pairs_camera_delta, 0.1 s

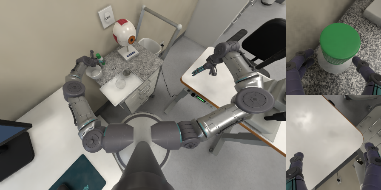R 343 -125 554, 0 36 93, -100 4 -1, 83, tips 0 -50 96, 8 49 97, -8 49 97. L -326 -265 725, 16 -40 90, 97 21 -8, 54, tips 0 33 96, 8 -33 97, -8 -32 97. Camera 630, 0 -36 -93

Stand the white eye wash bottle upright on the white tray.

R: position x=+0 y=+0 z=+0 | L: position x=+0 y=+0 z=+0 rotation rx=+0.0 ry=-0.2 rz=-0.4 grip=-16 thumb thumb_x=+0 thumb_y=-8 thumb_z=+0 index index_x=+0 index_y=+11 index_z=+0 middle middle_x=+0 middle_y=+10 middle_z=+0
